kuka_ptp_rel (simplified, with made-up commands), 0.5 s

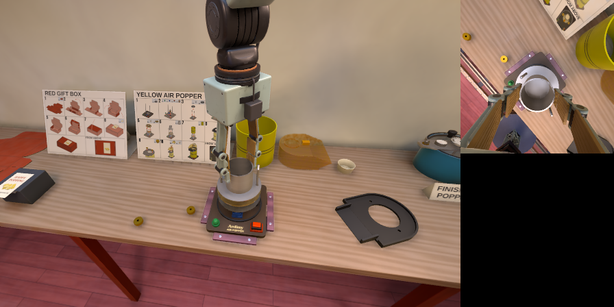R joints -34 32 109 0 39 -10, 620 399 167, 0 0 -100, 70 -71 0, 77. Torso joints 52. Base. Camera 202 349 545, 77 13 -62, 14 -99 -3

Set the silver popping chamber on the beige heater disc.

PTP_REL {A1 -0.03, A2 -0.07, A3 -0.01, A4 -0.06, A5 0.10, A6 0.07}
GRIP(87.5)
